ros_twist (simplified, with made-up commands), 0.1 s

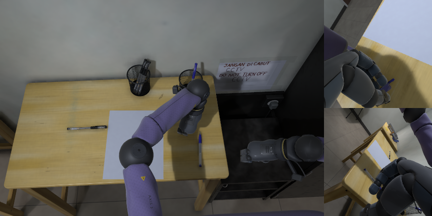R 483 -44 110, 26 12 -96, 8 99 14, 19, tips 19 1 106, 26 36 98, 7 36 98. L 633 144 54, 29 -13 -95, 87 -37 32, 5, tips 15 -16 107, 26 -37 100, 7 -37 100. Camera 168 247 1012, 50 -2 -87, -5 -100 -1

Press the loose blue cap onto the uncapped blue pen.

right_twist: {linear: {x: 0.000, y: 0.000, z: 0.000}, angular: {x: 0.00, y: 0.00, z: 0.00}}
right_gripper: {position: 0.019}
right_thumb: {thumb_x: 0.000, thumb_y: 0.000, thumb_z: 0.000}
right_index: {index_x: 0.000, index_y: 0.000, index_z: 0.000}
right_middle: {middle_x: 0.000, middle_y: 0.000, middle_z: 0.000}
left_twist: {linear: {x: 0.015, y: -0.030, z: 0.006}, angular: {x: 0.00, y: 0.05, z: 0.71}}
left_gripper: {position: 0.000}
left_thumb: {thumb_x: 0.000, thumb_y: 0.000, thumb_z: 0.000}
left_index: {index_x: 0.000, index_y: 0.000, index_z: 0.000}
left_middle: {middle_x: 0.000, middle_y: 0.000, middle_z: 0.000}
